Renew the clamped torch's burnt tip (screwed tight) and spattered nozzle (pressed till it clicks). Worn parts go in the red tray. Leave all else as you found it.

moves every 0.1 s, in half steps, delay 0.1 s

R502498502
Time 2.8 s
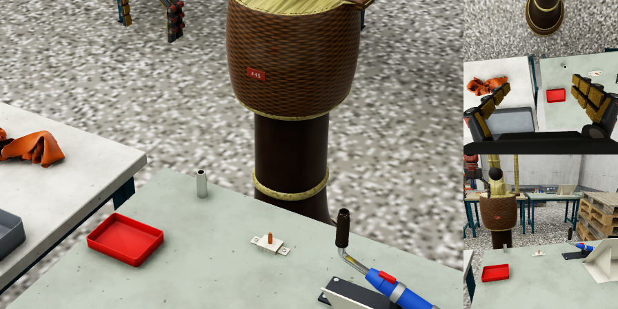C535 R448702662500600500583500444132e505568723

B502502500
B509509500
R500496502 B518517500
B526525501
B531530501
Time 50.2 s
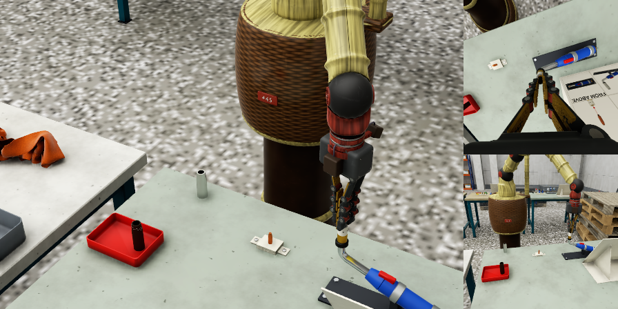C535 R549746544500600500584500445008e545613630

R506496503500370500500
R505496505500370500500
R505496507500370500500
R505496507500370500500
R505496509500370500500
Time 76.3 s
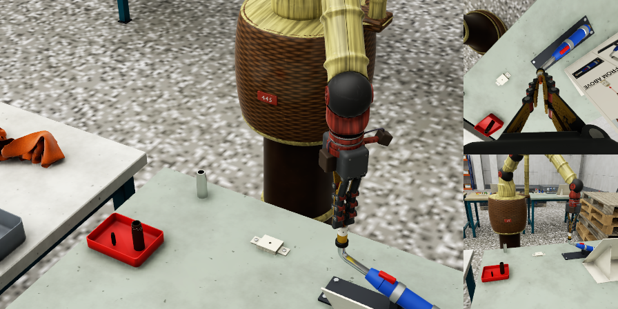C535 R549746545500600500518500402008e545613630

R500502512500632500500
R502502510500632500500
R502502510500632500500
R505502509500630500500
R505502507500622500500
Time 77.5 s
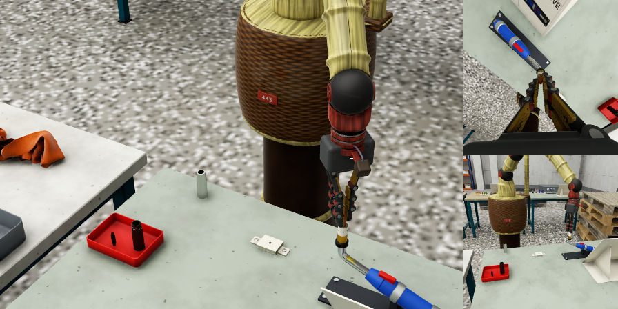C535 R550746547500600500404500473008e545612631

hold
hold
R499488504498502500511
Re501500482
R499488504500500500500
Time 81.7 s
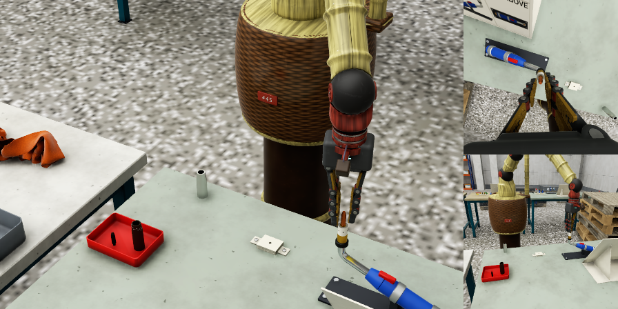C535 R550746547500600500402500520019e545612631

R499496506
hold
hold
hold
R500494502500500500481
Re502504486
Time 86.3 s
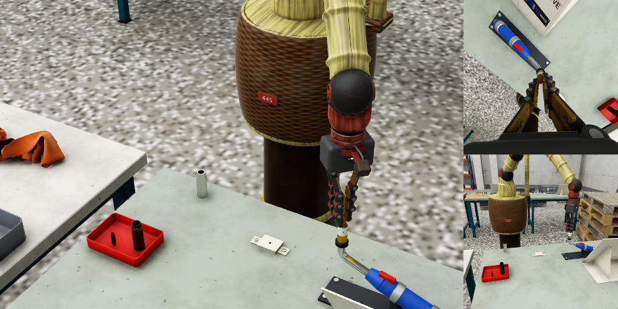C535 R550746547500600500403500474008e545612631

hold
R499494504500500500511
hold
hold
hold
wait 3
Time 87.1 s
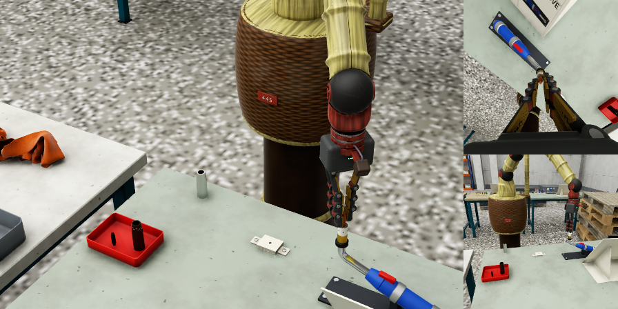C535 R550746547500600500403500474019e545611631

hold
R498496502500472500500
R496496501500426500500
R494496501500388500500
R494496499500372500500
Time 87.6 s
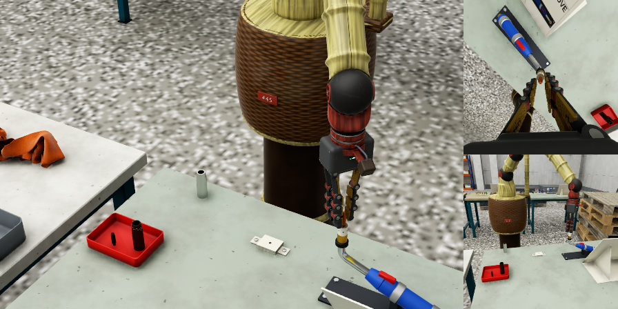C535 R549746547500600500423500436019e545612631

R494496497500370500500
R496496497500370500500
R498498498500370500500
R500496498500370500500
R500496498500372500500
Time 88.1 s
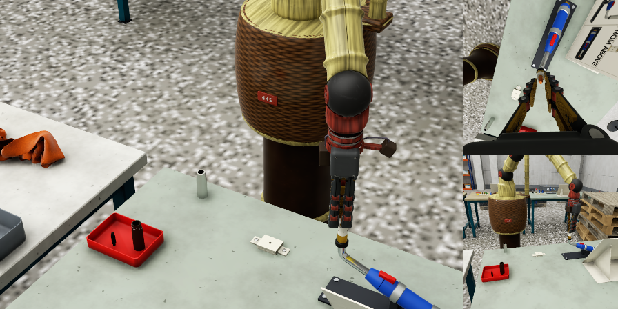C535 R548746545500600500513500401019e545613630

R503494496498372500500
R504496499498370500500
R506496499500370500500
R506496501500370500500
R506496501500370500500
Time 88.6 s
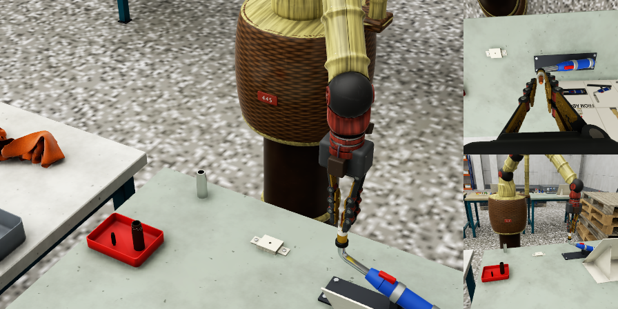C535 R550746544500600500595500468019e545614630

R505496505500370500500
R507496507500372500500
R507496507498372500500
R505496509498370500500
R503496509498370500500
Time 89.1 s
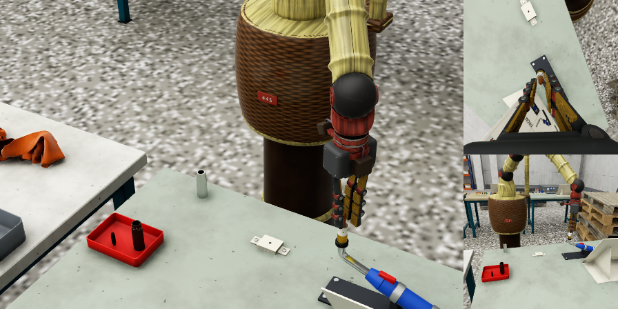C535 R551746545500600500562500578019e546614630

R502496510500370502500
R500496510500370502500
R500496510500370500500
R497494510500372500500
R495494509500372500500
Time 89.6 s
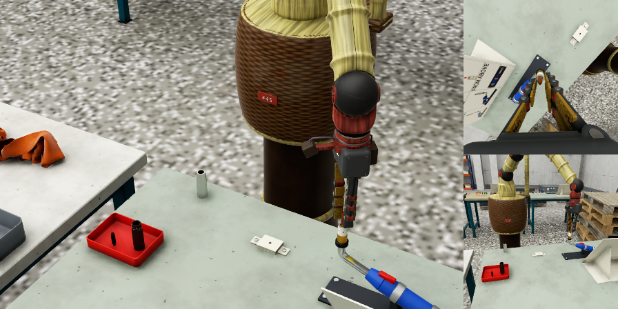C535 R552746546500600500467500594019e546613631

R495496509498370500500
R495496507500370500500
R495496507500398500500
R497496506500444500500
hold
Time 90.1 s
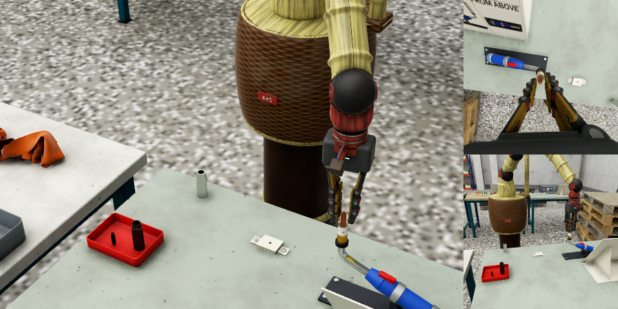C535 R550746547500600500403500523019e546612632

hold
hold
R499496504500502500481
hold
R500496502500500500500
hold
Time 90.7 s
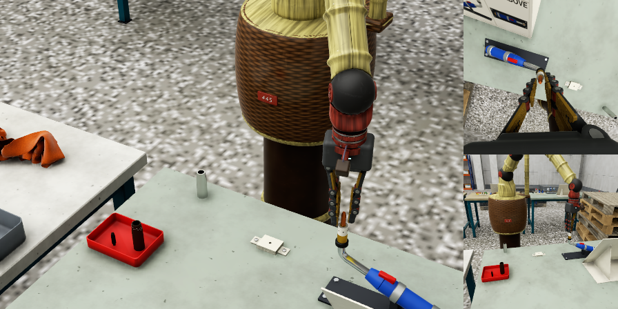C535 R550746547500600500402500521019e546612631

hold
R499496504
hold
hold
hold
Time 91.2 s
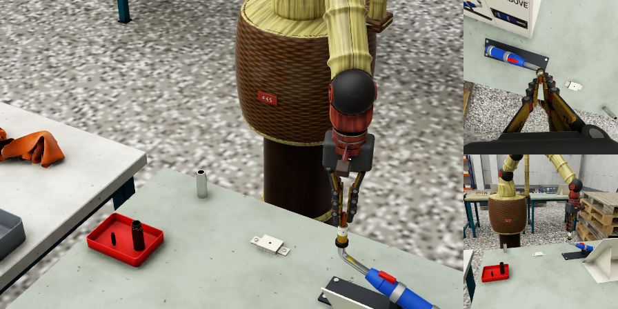C535 R551746547500600500402500521009e546612631

hold
hold
hold
R499496504500526500500
R502496502500574500500
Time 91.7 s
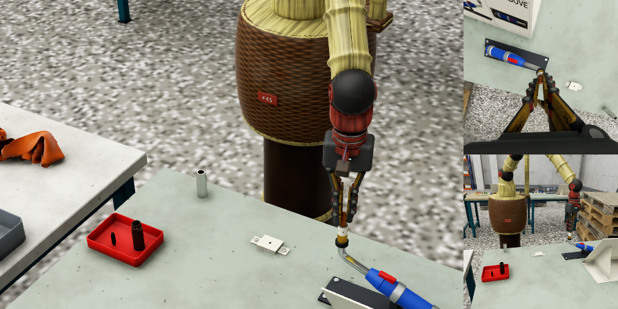C535 R551746547500600500402500521008e546612631

R504496501500614500500
R504496499500628500500
R502496498500628500500
R500496498500630500500
R500496498500630500500
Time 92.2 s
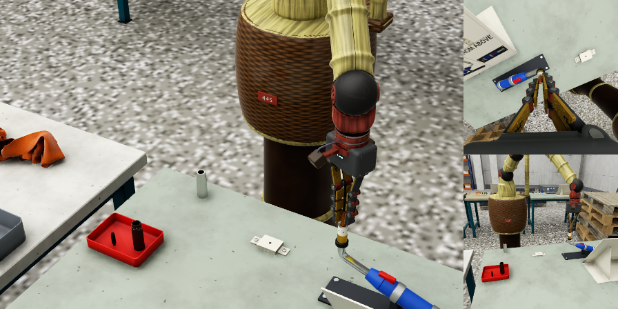C535 R552746546500600500463500593008e546613631

R498496498500630500500
R496496497500630500500
R494496497500630500500
R494496499500630500500
R492496501500628500500
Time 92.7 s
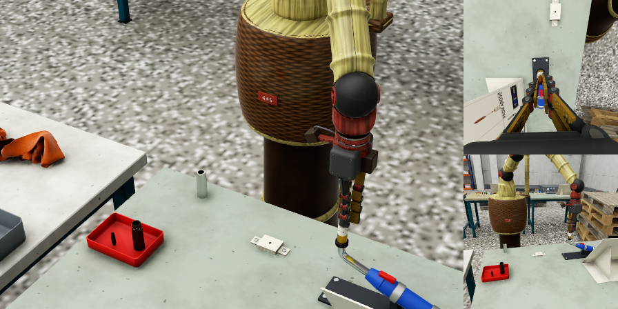C535 R551746544500600500568500574008e546614630

R491496503500628500500
R491496503500630500500
R491496505500630500500
R491496507500630500500
R493496509500630500500
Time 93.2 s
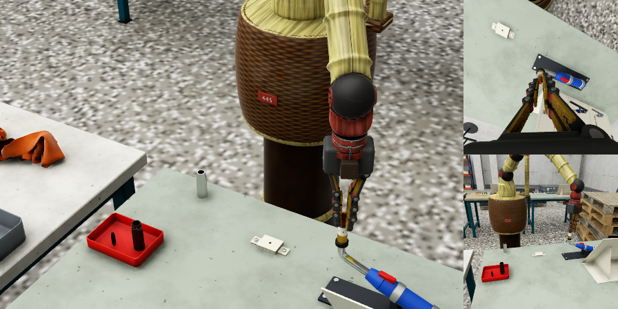C535 R550746544500600500596500472008e545614630

R493496509500630500500
R494496511500630500500
R496496512500630500500
R496496512500628500500
R498496512500628500500
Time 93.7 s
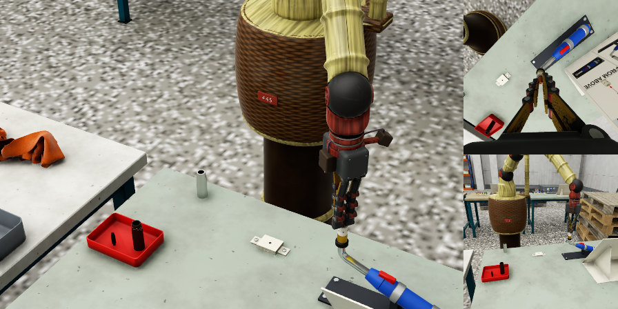C535 R549746545500600500516500401008e545614631

R500496510500630500500
R502496510500630500500
R503496509500630500500
R505496509500630500500
R503496507500602500500
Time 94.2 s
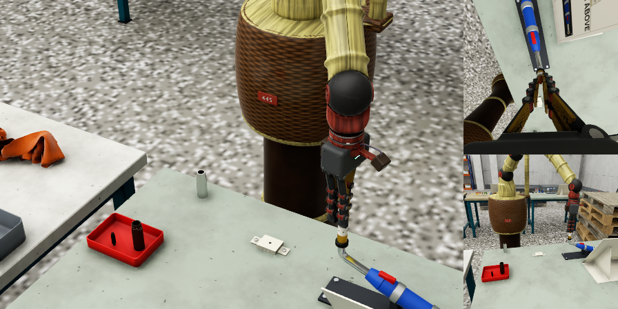C535 R549746547500600500419500442008e545613631

R501496504500556500500
hold
hold
hold
R499496504498500500511
hold
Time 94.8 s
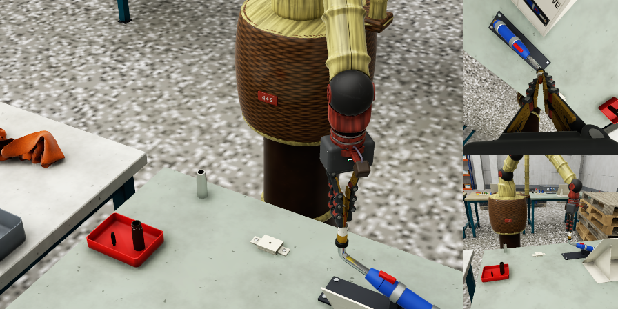C535 R550746547500600500403500474008e545613632

hold
hold
hold
hold
hold
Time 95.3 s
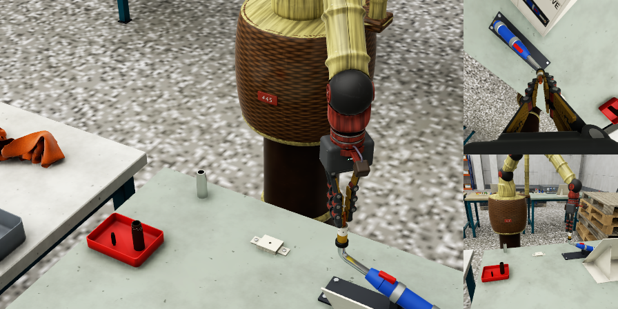C535 R550747547500600500403500474019e545613632

R499494504
R497494504500472500500
R496496501500424500500
R494496499500388500500
R494496499500374500500
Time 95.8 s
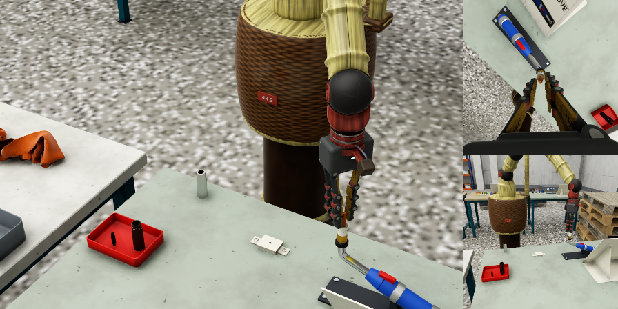C535 R549746547500600500417500445019e545613632

R494496497500370500500
R496496497500370500500
R499496496498370500500
R501496496498370500500
R502496498500370502500
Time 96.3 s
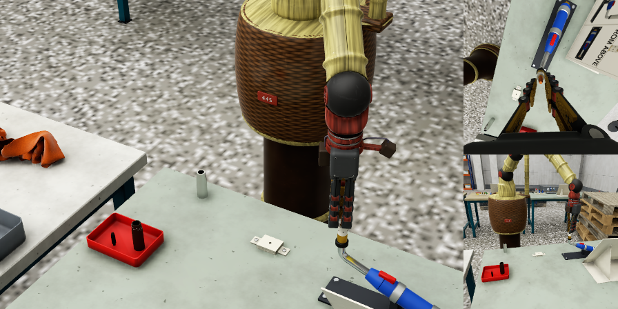C535 R549746545500600500524500403019e544614631

R502496498500370502500
R504496499500372500500
R504496499500372500500
R506494501500370500500
R506494503500370500500
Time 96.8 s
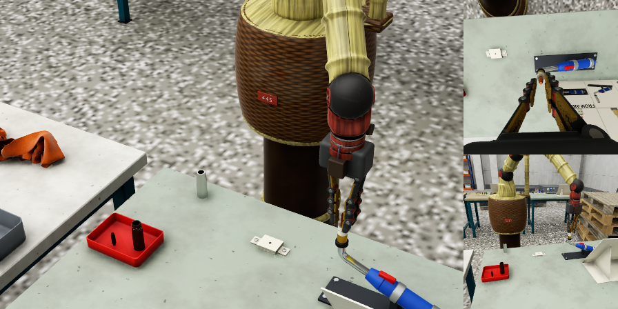C535 R549747544500600500595500468019e545615630

R507496505500370500500
R507496505498370500500
R507496507498370500500
R505494507500372500500
R503496509500372500500
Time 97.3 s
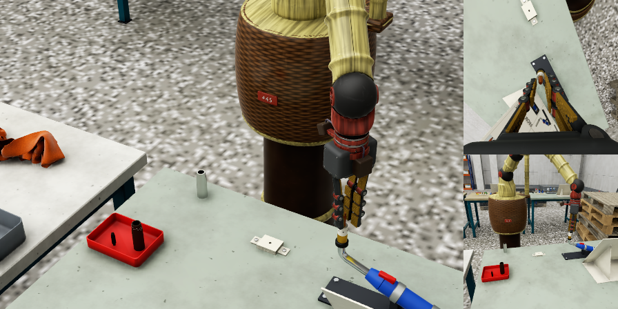C535 R551746544500600500570500571019e546614631

R500498510500370500500
R500498512500370500500
R500496512500370500500
R498494510498370500500
R497496510498370500500
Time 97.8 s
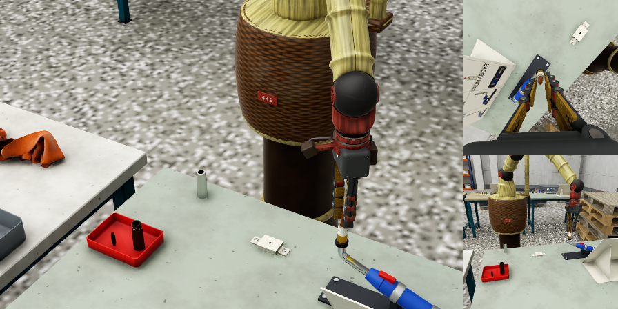C535 R552746546500600501467500594019e546614631

R495496509498372500500
R493496507500372502500
R493494505500398502500
R497496504500444500500
hold
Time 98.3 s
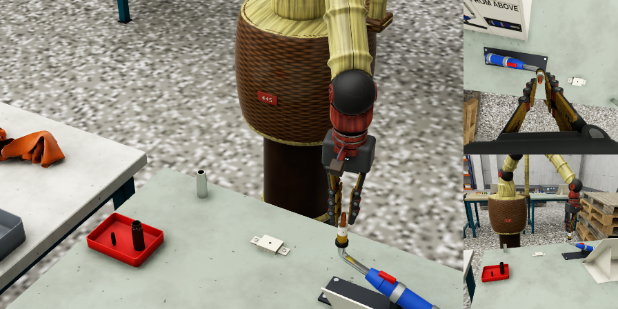C535 R550746547500600500402500521019e546613632

hold
hold
R499494504500500500481
hold
hold
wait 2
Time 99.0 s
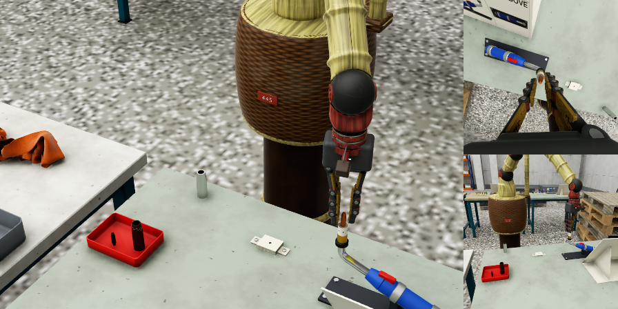C535 R550746547500600501402500520019e545613632

hold
hold
hold
hold
hold
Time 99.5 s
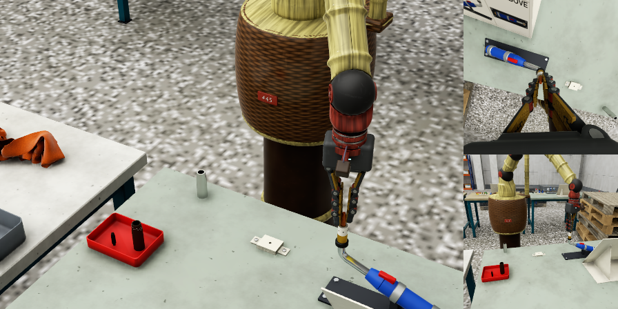C535 R551746547500600501402500521008e545613632

hold
hold
R499496504498508500500
R502496502500550500500
R504496501500596500500
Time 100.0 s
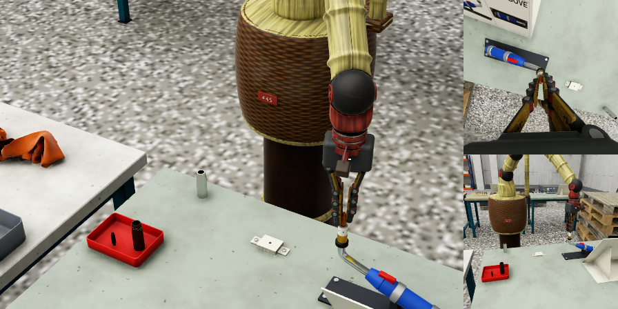C535 R551746547500600500403500525008e546613632

R504496499500622500500
R502496498500628500500
R500496498500630500500
R501496496500630500500
R498496498500630500500
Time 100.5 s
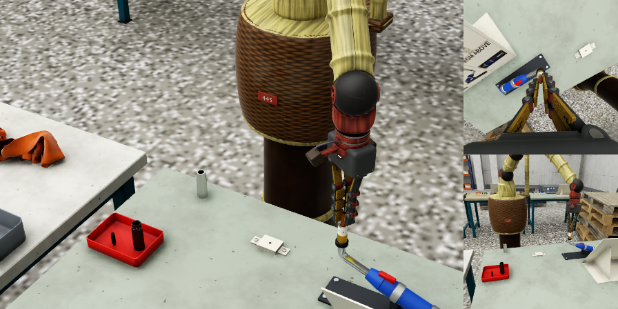C535 R552746546500600500485500599008e546614631

R496496497500630500500
R494496497500630500500
R494496499500630500500
R492496501500630500500
R491496503500628500500
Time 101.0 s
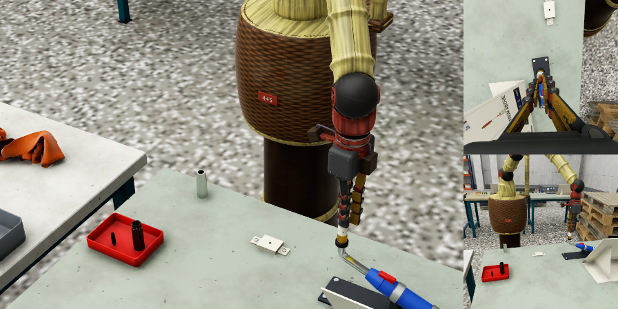C535 R551746544500600500575500566008e546615631

R491496503500628500500
R491496505500630500500
R491496507500630500500
R491496509500630500500
R493496509500630500500
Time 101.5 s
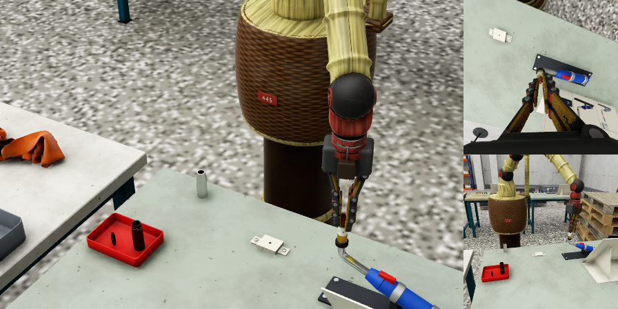C535 R549746544500600500592500461008e545615631

R494496511500630500500
R496496512500630500500
R496496512500630498500
R498496512500628500500
R500496512500628500500
